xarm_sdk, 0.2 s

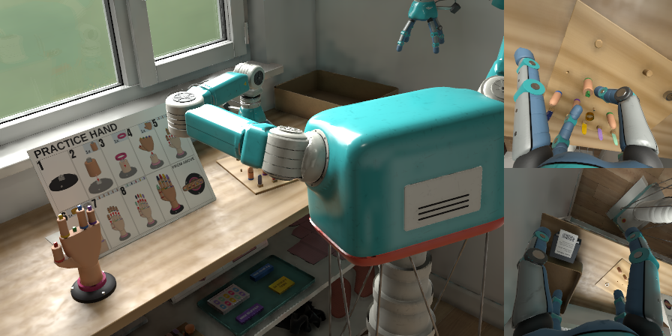R 438 -324 328, 0 0 -100, 0 100 0, 126, tips 0 -73 123, 72 0 123, 0 72 123, -72 0 123. L 516 191 84, 0 0 -100, 99 -16 0, 29, tips 0 21 123, 90 0 114, 0 -21 123, -96 0 109. Base. Camera -936 692 797, 84 -28 -46, -35 -93 -7
right.set_servo_cartesian([437.9, -323.7, 327.8, 180.0, -0.1, 180.0])
right.set_gripper_position(850)
right.move_thumb(0.0, -72.6, 123.2)
right.move_index(72.4, 0.0, 123.3)
right.move_middle(0.0, 72.4, 123.3)
right.move_ring(-72.4, 0.0, 123.3)
left.set_servo_cartesian([516.2, 191.1, 84.0, -179.8, -0.2, 81.1])
left.set_gripper_position(196)
left.move_thumb(0.0, 21.2, 123.4)
left.move_index(90.0, 0.0, 113.8)
left.move_middle(0.0, -21.3, 123.2)
left.move_ring(-96.2, 0.0, 108.6)
base.move(0.0, 0.0, 0.0)

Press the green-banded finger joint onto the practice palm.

right.set_servo_cartesian([437.7, -323.7, 327.9, 180.0, 0.0, 180.0])
left.set_servo_cartesian([516.2, 191.7, 76.5, -179.8, -0.2, 81.1])
left.set_gripper_position(199)
left.move_thumb(0.0, 21.3, 123.5)
left.move_index(94.3, 0.0, 110.0)
left.move_middle(0.0, -20.7, 122.8)
left.move_ring(-96.5, 0.0, 108.6)
